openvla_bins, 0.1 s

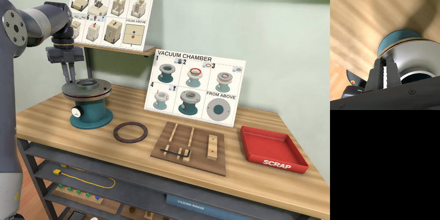R -372 -120 665, -8 87 48, 75 -26 61, 8. Base. Camera 405, 8 -87 -48

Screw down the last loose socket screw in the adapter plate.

128 128 128 125 169 148 1 128 128 128
